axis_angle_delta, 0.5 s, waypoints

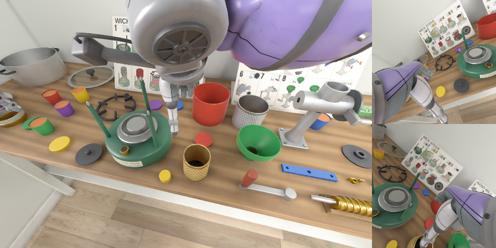R 419 34 1057, 0 0 -100, 100 0 0, 96, tips 15 -12 123, 21 106 124, 4 106 125, -13 107 122. L 344 389 1064, 0 0 -100, -100 0 0, 96, tips 15 12 123, 23 -106 124, 6 -106 125, -10 -40 66. Base. Head 3 47. Camera 178 4 1270, 68 3 -73, 5 -100 0

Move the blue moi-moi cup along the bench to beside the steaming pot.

right position: 0.0 0.0 0.0
left position: 6.1 -6.5 2.1; rotation: -0.25 -0.11 -0.96 10.5; thumb: 0.0 0.0 0.0; index: -0.1 0.0 0.0; middle: 0.0 0.0 0.0; ring: 0.0 0.0 0.0
